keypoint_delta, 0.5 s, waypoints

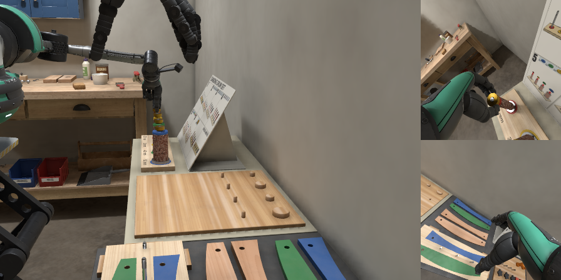R -84 31 517, 0 100 0, 99 0 12, 96, tips 15 -12 123, 21 106 124, 4 106 125, -13 107 122, -28 104 102. L -210 314 1564, 0 100 1, 12 1 -99, 24, tips 16 -26 124, 24 -65 125, 6 -65 125, -10 -40 63, -21 -39 57. Base. Camera 445, 0 27 96, 100 -1 0

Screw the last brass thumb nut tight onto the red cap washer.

R500500500t500500500 L500500501488500513511501483t500472490i498515496m499513495r500500495l500499496 B500500500
